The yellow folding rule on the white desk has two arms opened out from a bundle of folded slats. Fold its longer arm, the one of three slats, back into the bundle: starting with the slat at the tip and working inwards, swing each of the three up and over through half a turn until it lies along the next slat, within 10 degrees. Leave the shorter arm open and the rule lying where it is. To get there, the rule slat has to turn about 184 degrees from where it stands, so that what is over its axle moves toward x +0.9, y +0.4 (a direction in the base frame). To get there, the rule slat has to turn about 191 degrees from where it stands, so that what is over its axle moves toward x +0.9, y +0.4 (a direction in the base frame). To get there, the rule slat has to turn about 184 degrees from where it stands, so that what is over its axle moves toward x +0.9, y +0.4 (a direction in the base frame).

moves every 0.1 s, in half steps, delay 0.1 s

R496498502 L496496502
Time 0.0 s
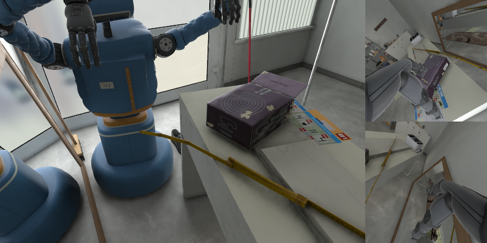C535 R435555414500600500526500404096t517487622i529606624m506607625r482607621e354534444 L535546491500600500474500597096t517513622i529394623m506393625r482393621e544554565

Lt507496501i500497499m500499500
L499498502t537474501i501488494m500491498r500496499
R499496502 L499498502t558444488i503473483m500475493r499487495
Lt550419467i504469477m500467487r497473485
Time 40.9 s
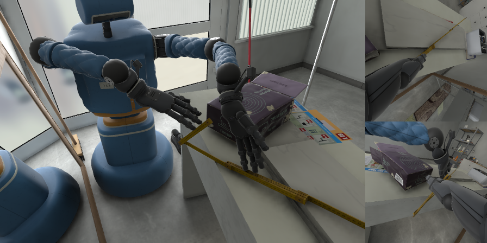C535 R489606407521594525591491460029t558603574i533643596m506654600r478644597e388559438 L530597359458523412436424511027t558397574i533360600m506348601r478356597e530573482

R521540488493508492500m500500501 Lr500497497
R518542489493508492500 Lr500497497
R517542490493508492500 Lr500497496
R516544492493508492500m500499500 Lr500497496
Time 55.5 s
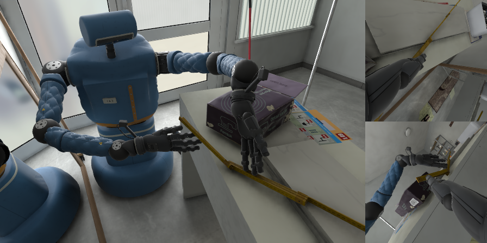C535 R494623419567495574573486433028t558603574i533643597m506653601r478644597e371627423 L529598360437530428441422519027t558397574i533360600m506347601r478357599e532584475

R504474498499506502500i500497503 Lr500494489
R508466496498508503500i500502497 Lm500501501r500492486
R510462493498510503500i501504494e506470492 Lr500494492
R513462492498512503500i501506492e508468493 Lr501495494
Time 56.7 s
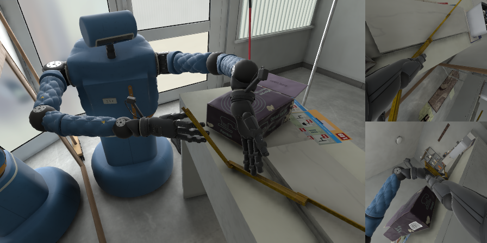C535 R504605411581501558558490419029t559603574i534644592m506653601r478644597e376611420 L529597360437530428441422519026t558397574i533360600m506348603r478355595e532584475

R508488493t499500500 Lr501496496
Ri500499501 Lm500498498r501497496
Ri500499503 Lm500498498r501496496
R499498504i500499504 Lm500500499r501496496
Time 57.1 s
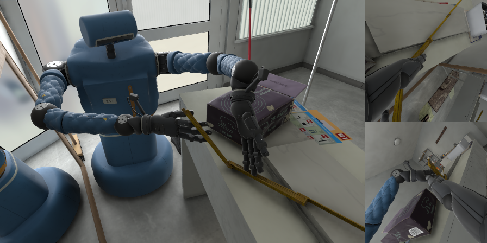C535 R506603410583501556556491418029t558603574i534644593m506653601r478644597e378609421 L529597360437530428441422519027t558397574i533360600m506347602r478356596e532584475

Ri500499502 Lm500502501r501496495
Ri500498502 Lm500500499r501496495
R498498503i500499501 Lm500499498r501499499
R493504510 Li500501500m500499499r501495493
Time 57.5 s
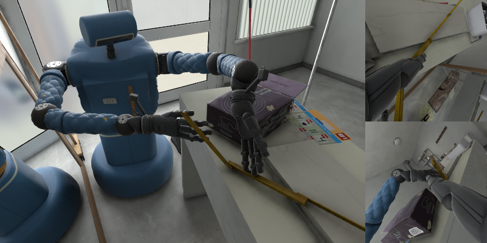C535 R506603410583501556556491418028t558603574i533643596m506653601r478644597e378609421 L529598360437530428441422519027t558397574i533360600m506348601r478356598e532584475

R486510515503500500500 Lr501495493
R481512518505502496500 Li500497496r501495492
R481508518509504494500 Lr501494492
R487494510517504490500 Lr501494491
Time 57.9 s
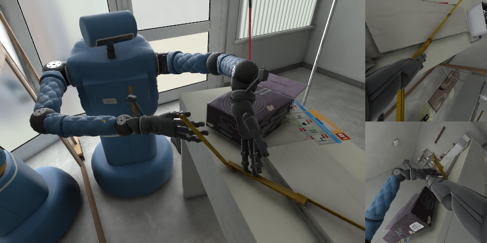C535 R504606413583498555555493417028t557603574i533643596m506653601r478644597e375614420 L529598360437530428441422519026t558397574i533362602m506347601r478357599e532584475

R493480502524506488500 Lr500494491
R499476502528506486500 Lr501495491
R501476506529506484500 L502502507r501495490
R504478508529506484500 Lr501495490
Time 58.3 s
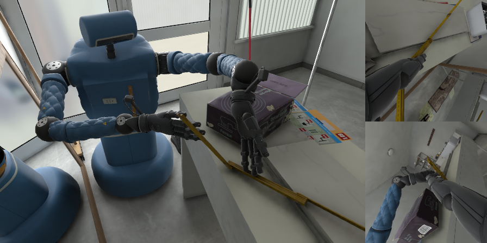C535 R503601414585481550551504414028t557603574i533643596m506653601r478644597e375624422 L529598360437530428441422519027t558397574i533361601m506347601r478357599e532584475

R504480508529508484500 L504502505r500495490
R504480505529508484500 L504502505r500495489
R503482502529506484500 L505502506r501496490
R502482501529506484500e533544540 Lm500500501r500491486
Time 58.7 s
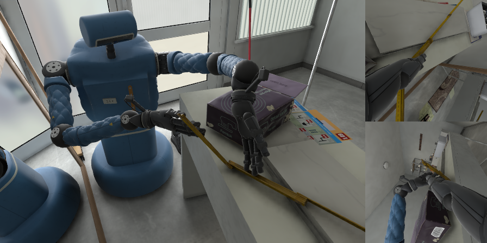C535 R504597414584461538547517414028t557603574i533643596m506653602r478644597e381638430 L530598360437530428441422519027t558397574i533361601m506347601r478357595e532584476

R498482499529508484500e531538538 L502500507r501494493
R495484494529508484500e528532536 Lm500501501r501495495
R494488488526508485500e524526531 L501500506m500500499r501499501
R491490486521506488500e516516522 Lm500500499r501500501
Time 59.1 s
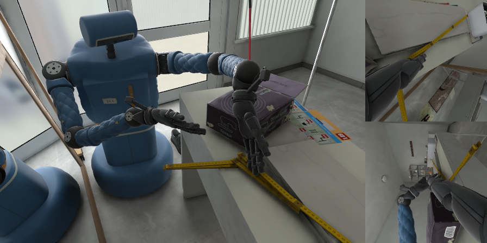C535 R504593412580445523545531417028t557603574i533643596m506653602r478644597e387646438 L531598361437530428441422519027t558397574i533360601m506348602r477351588e533584476

R491492488516504492500e509508512 Lr501501504
R494494495509502494500e505504506 Lr501501504
Lr501502504
Lr501502503
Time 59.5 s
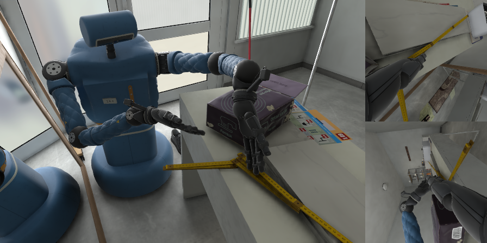C535 R502592410577439515545537419028t557603574i533643596m506653602r478644597e390649441 L531598361438531428440422519027t558397574i533360601m506347601r478351591e533584476

Lr501502502
Rt501500500 Lr501503503
Rt513490505i499495506m500497503r500498503 Li500497496
Rt523465522i498485515m500486512r502477517 L498494503500500500500r500501502
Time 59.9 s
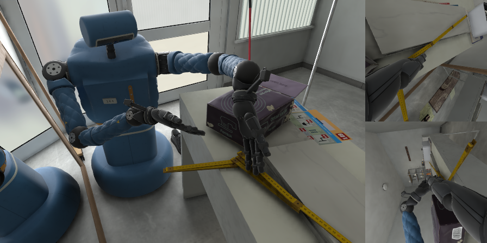C535 R502592410577439515545537419028t559603574i533643597m506653602r478644597e390649441 L531599361437530428441422519027t558397574i533360601m506347601r478355595e533585476

Rt511435539i497471522m500470519r507426518
Rt475414544i497471520m500465518r508404481 L496496502
Rt441419527i498481511m500470510r506428453
Rt448447509i499490505
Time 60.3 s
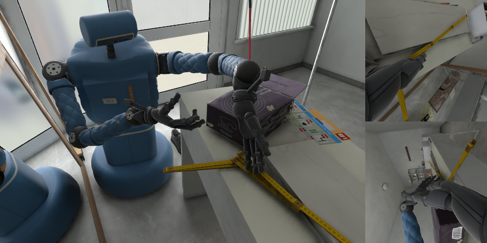C535 R502592410577439515545537419073t562526620i530613620m506619623r487552601e390649441 L531598361437530428441422519027t558397574i533360600m506347601r478355597e533584476

Rt473474498r500495482
Rt488490497r500499493
R497498500499502502500t494503500i500496501m500496500r500500496 L496494505
R498504499488508509500t496511501i499491501m500491500e494494491 L492488507500504497500
